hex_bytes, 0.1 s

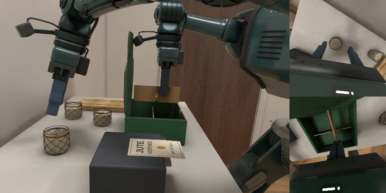R 61 126 596, -1 100 1, 2 -1 100, 2. L -185 135 442, -26 96 -6, -24 0 97, 68. Base. Camera 243, 1 24 97, 100 -5 0

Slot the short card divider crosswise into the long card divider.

7FF7D981D800800800F7280080080080080080060D800800800
